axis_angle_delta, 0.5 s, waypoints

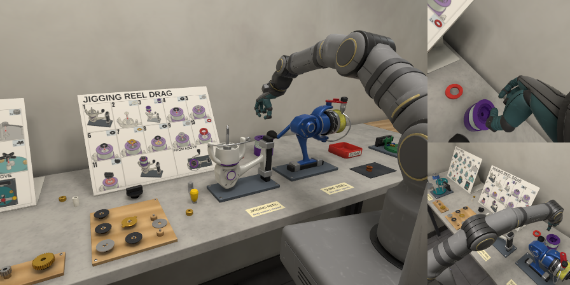R 699 1 149, -1 2 -100, 98 18 -1, 14, tips 14 20 91, 14 58 91, 5 36 62. Base. Camera -198 400 390, 92 -22 -33, -23 -97 -1

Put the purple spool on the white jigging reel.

position: 2.5 -2.3 -5.2; rotation: -0.17 -0.15 -0.97 5.1; gripper: 1.4; thumb: 0.0 0.0 0.0; index: 0.0 0.0 0.0; middle: 0.0 0.0 0.0
base: 0.0 0.0 0.0
